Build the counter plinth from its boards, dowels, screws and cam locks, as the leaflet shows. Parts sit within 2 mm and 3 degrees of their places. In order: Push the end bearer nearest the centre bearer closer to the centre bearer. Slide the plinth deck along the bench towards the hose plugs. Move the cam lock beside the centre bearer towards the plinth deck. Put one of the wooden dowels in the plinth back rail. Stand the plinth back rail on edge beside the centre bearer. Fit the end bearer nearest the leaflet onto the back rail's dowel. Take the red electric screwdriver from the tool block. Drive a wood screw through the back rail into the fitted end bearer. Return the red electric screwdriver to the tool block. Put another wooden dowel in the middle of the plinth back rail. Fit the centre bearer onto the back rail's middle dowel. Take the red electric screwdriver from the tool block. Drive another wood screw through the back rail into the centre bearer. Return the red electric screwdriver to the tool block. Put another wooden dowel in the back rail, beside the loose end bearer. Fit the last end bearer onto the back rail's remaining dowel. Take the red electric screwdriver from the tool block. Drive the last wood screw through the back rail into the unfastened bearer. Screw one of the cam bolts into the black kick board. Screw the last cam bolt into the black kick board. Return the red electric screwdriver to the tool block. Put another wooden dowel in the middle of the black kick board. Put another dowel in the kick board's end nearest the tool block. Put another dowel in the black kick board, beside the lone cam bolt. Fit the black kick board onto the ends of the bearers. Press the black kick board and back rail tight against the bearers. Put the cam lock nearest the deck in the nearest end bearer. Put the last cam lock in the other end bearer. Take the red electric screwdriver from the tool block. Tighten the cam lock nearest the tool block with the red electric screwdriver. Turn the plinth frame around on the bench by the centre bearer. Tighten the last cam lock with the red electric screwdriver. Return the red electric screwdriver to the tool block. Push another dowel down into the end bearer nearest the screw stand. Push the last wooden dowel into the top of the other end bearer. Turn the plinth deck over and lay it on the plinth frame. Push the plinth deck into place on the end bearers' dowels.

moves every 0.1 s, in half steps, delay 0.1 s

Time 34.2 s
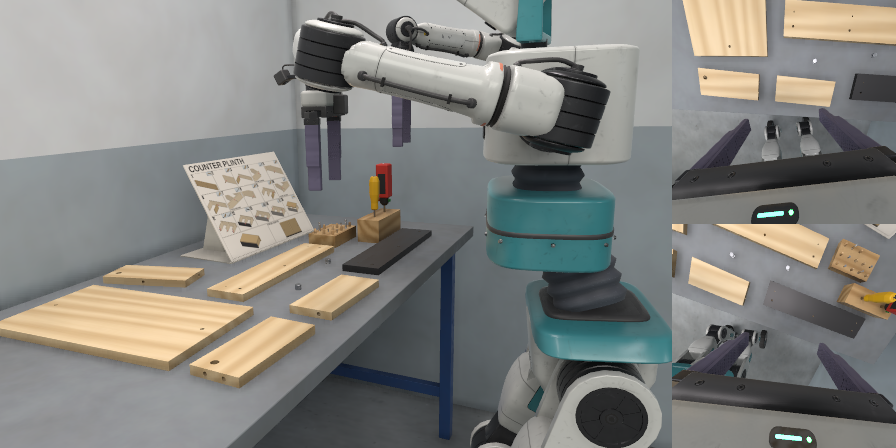C512 R541527596500600500525500597128e612473615 L494539515500600500526500597128e498485442

hold
R500506500 L500506500
R500520500e500518500 L500520500e500518500
R500534500e500536500 L500536500e500536500
R500540500e500542500 L500542500e500542500
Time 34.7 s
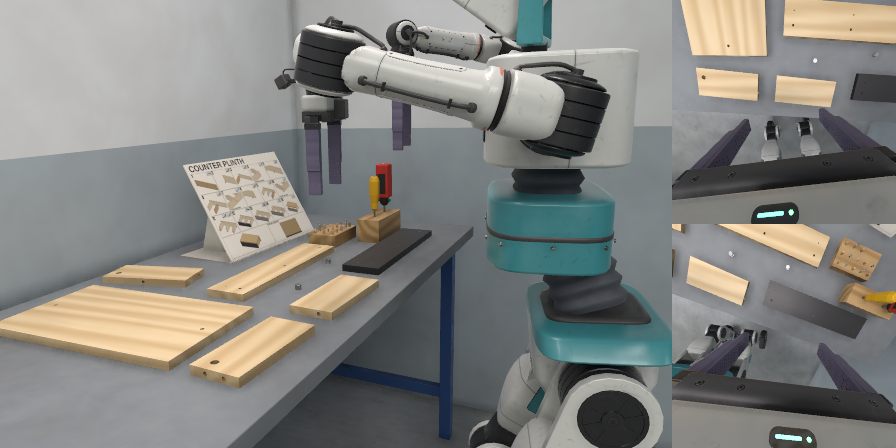C512 R541532596500600500525500597128e613477615 L495544515500600500526500597128e498489442

R500536500e500538500 L500536500e500538500
R500524500e499528499 L500524500e500528500
hold
hold
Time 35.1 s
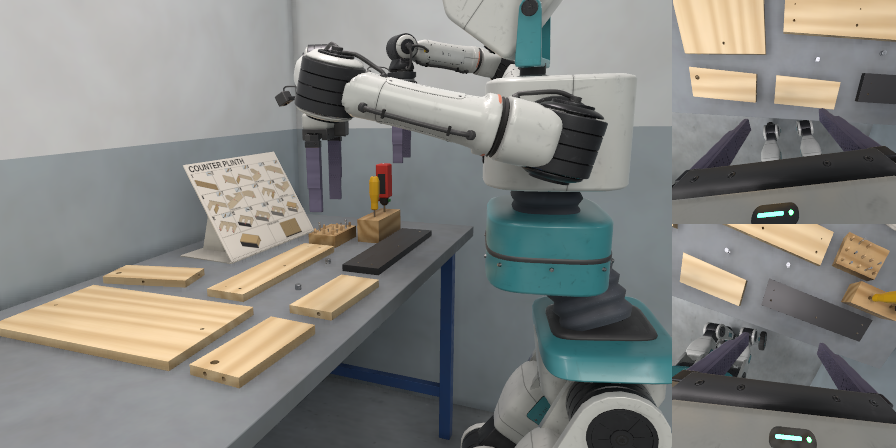C512 R541537596500600500525500597128e612483615 L494549515500600500526500597128e498495442

hold
hold
hold
R500502500 L476522465500482500460
L452544429500464500460
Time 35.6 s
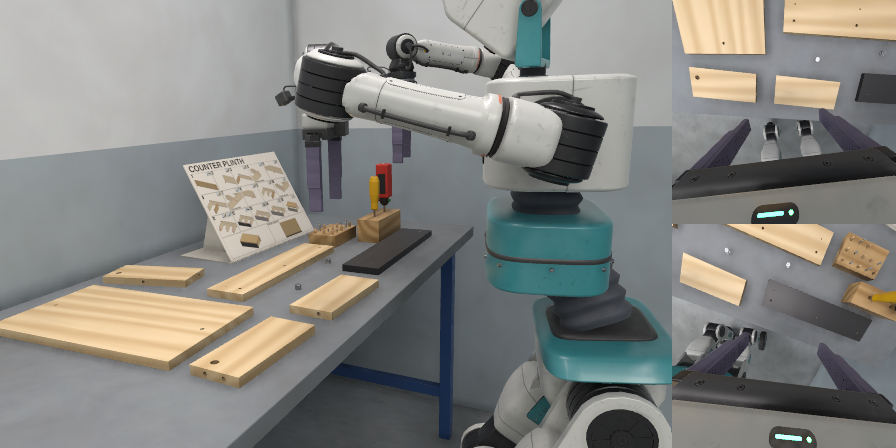C512 R541537596500600500525500597128e612483615 L494549515500600500526500597128e498495442

L445554414500456500460
L447552418500456500460
L448552419500458500466
L447552418500458500500
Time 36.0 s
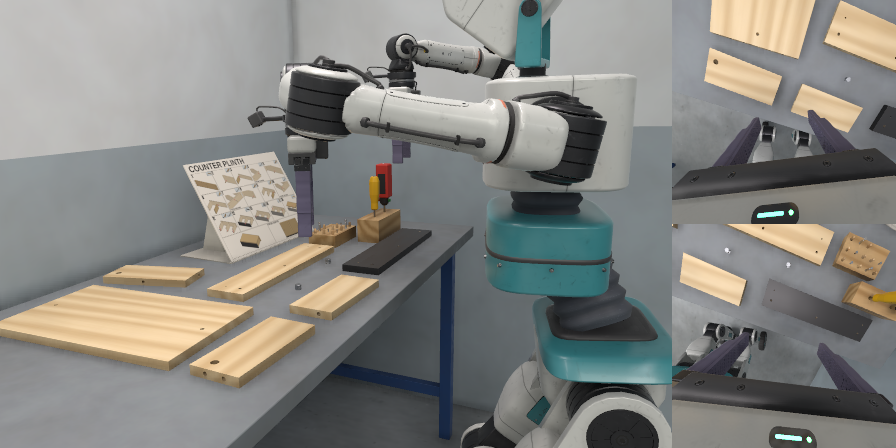C512 R541537596500600500525500597128e612483615 L484560499500600500495500600088e496501425

L447552418499456499500
L447550418500456500500
L447550418500458500500
L447552418500458500500e514516446
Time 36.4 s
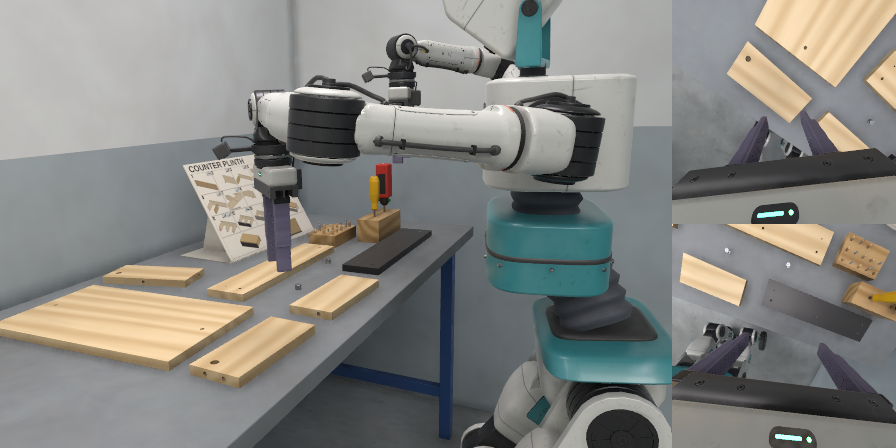C512 R541537596500600500525500597128e612483615 L472571480500600500463500593060e497508410

L445552419499458501500e514514455
L445550419499458501500
L447550418500456500500
L447552418500456500500
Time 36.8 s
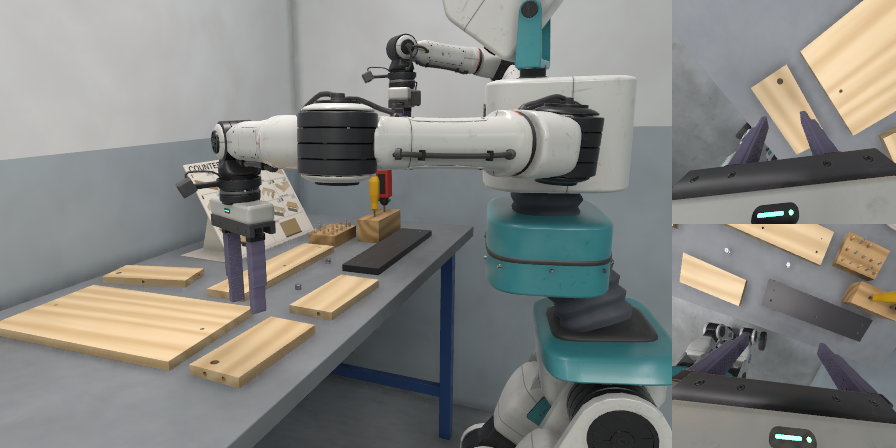C512 R541537596500600500525500597128e612483615 L460583462500600500435500576060e501512399

L447552418499458501500
L451548425499462501500
L470528453499476501500
L489508486
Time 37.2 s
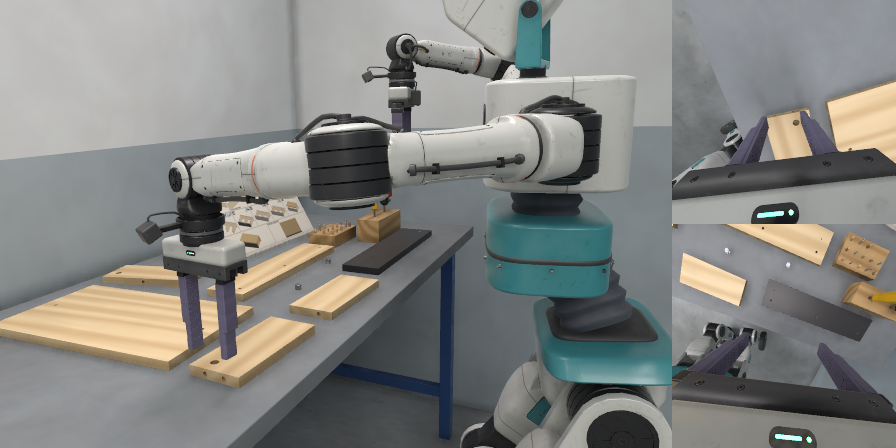C512 R541537596500600500525500597128e612483615 L449594444501600500414500552060e503517394

hold
L501500501500500500500
L501504501
L497520500
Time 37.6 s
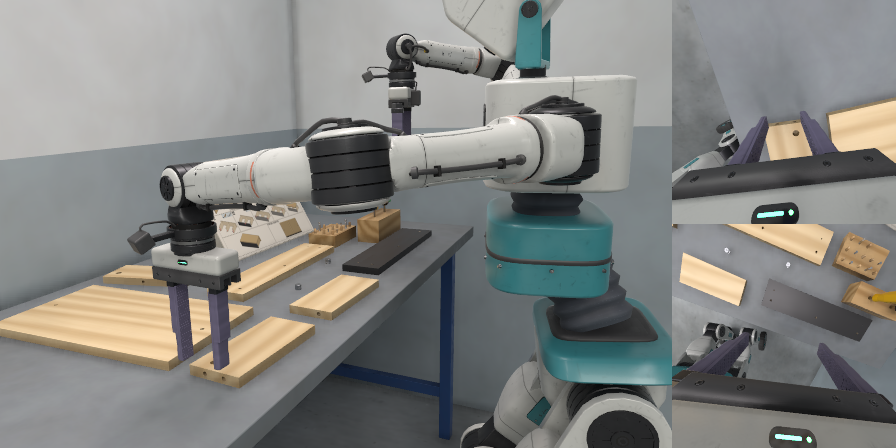C512 R541537596500600500525500597128e612483615 L448595442500600500412500548060e503518393

L493536501
L496536501
L499526501
L500520500
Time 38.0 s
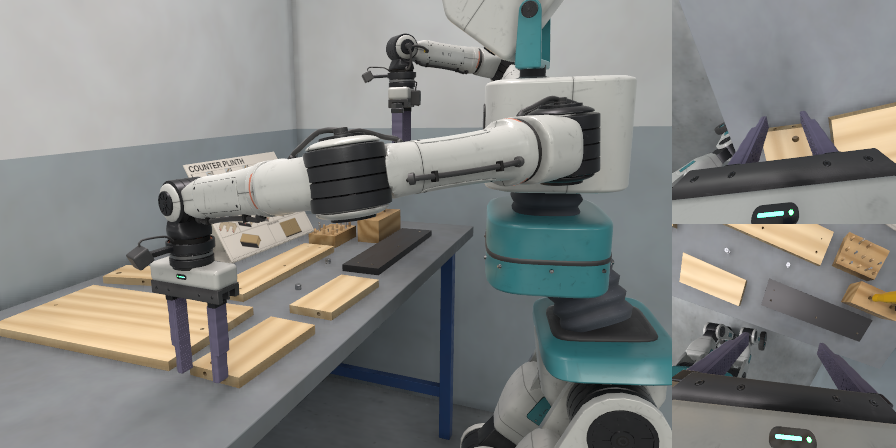C512 R541537596500600500525500597128e612483615 L447602443501600500412501548060e503521395

L501520501
L504514507
L508504514
L510500518
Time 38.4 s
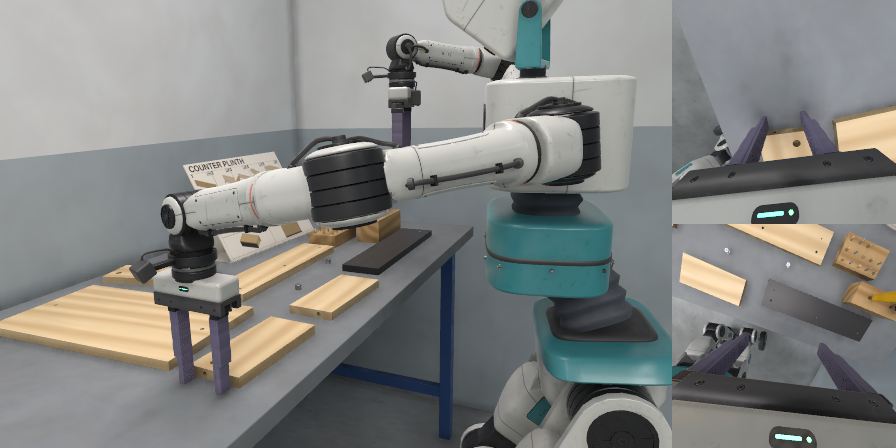C512 R541537596500600500525500597128e612483615 L447605443500600500412500548060e503522395

L510500518
L517500526
L522500534
L522500537
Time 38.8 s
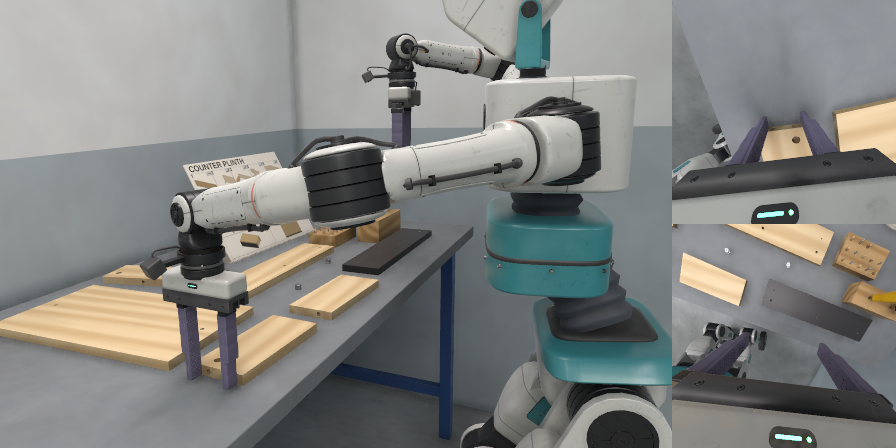C512 R541537596500600500525500597128e612483615 L450605447500600500412500548060e502522396

L521498533
L518498527
L513500521
L507500513
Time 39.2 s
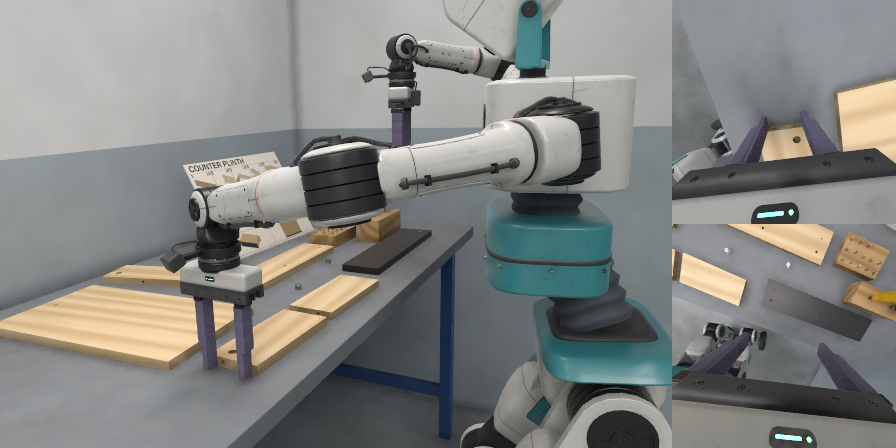C512 R541537596500600500525500597128e612483615 L454605455500600500412500548060e501522399

L503502503
L497500494
L493498487
L493486490
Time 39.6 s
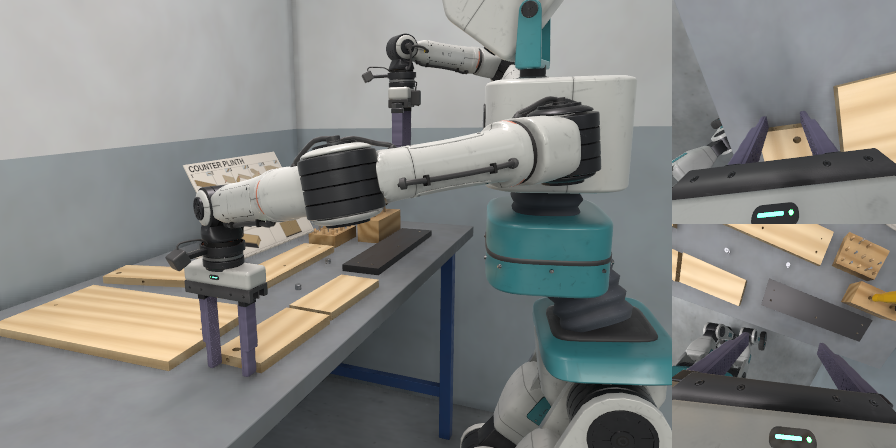C512 R541537596500600500525500597128e612483615 L455605455500600500412500548060e501522398

L497470497
L500456500
L501452499
L501468499e501482496
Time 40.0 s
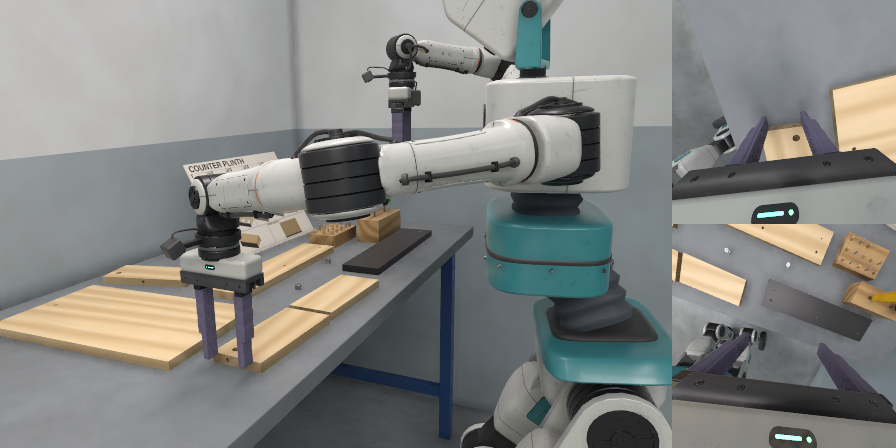C512 R541537596500600500525500597128e612483615 L454599454500600500412500548060e501520397

L500490500e500488500
hold
hold
L489500537507492499540
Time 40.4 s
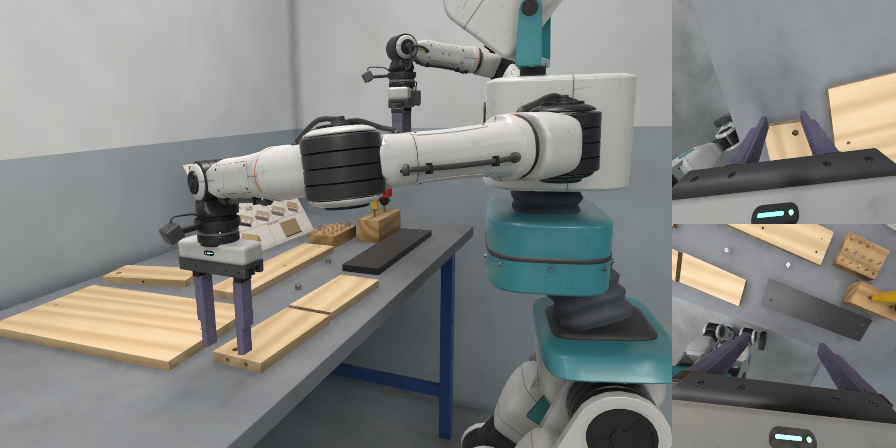C512 R541537596500600500525500597128e612483615 L454595454500600500412500548060e502517397

L476498572513484496540
L471498585514480494540
L471498585514480494540
L471500582516480496538
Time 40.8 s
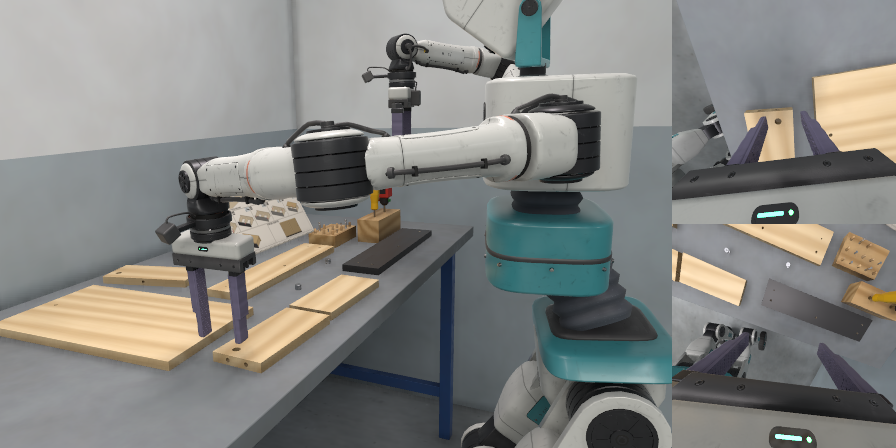C512 R541537596500600500525500597128e612483615 L449595469503600509407500537083e497520410

L471500582516480496500
L470498583516480496500
L473498578516482496500
L483498548
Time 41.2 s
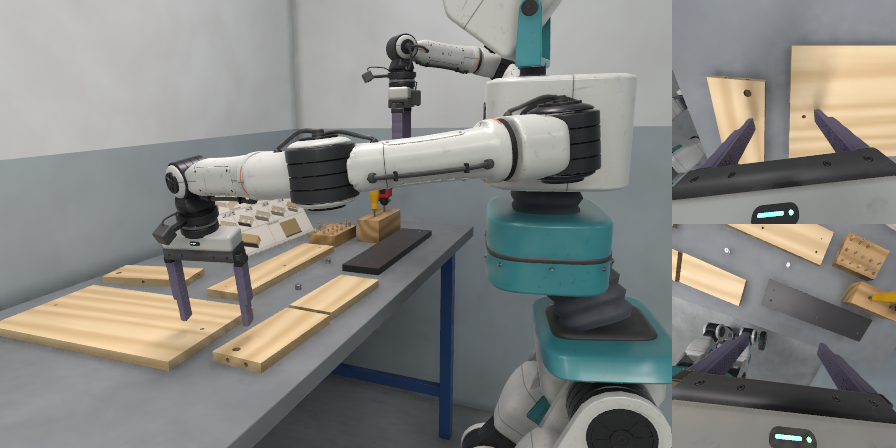C512 R541537596500600500525500597128e612483615 L443595485505598519403500525110e495522421

L493498516503496500500
L499498501
hold
B500500499
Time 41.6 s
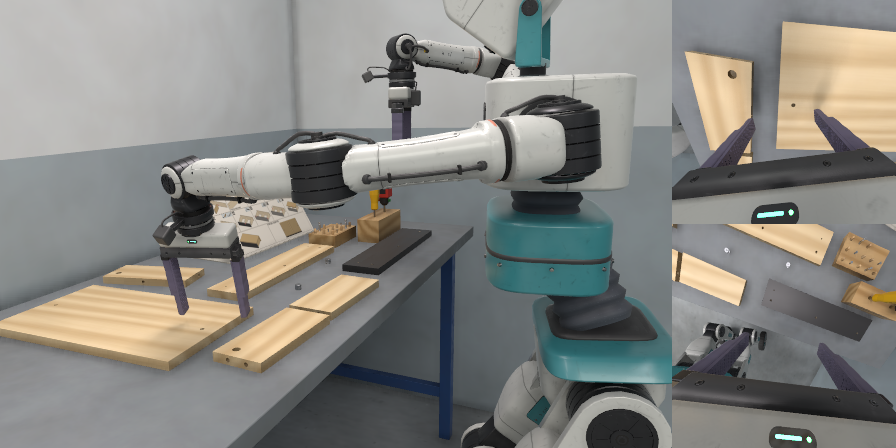C512 R541537596500600500525500597128e612483615 L441594491505597524402501520110e495523427

B500500489
B500500472
R501500501 L501500504 B500500455
R503500503 L501500504500502500500 B500500447
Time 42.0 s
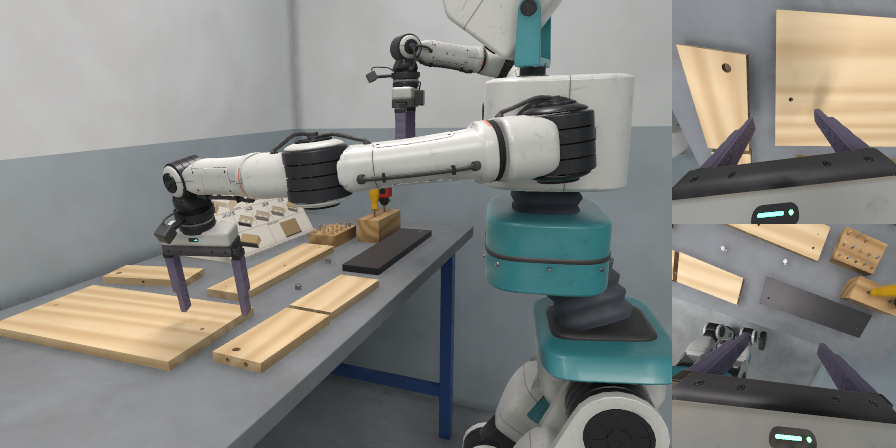C512 R545537598500600500529500596128e617483615 L441594497506597524403500523110e493523431

B500500447
B500500457
B500500475
R499500499 B503500492
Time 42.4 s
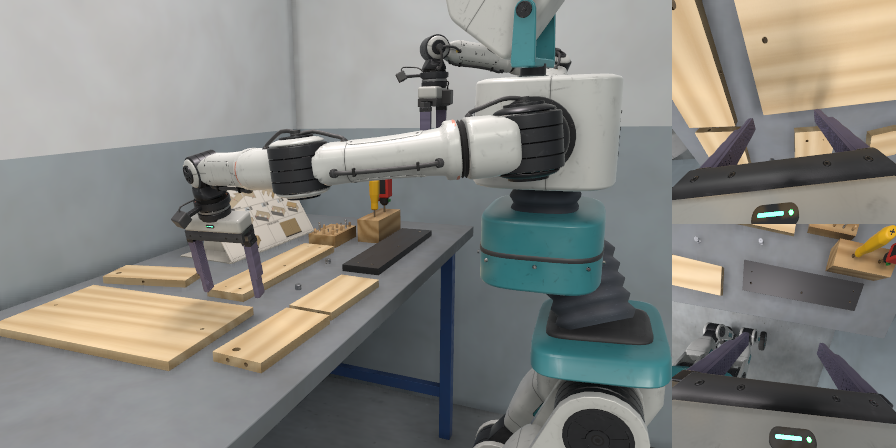C512 R564537606500600500543500590128e638483611 L446594522510597522408500539110e486523448

L499500496 B511500501
B524500502
R496502501 B538500500
B549500500
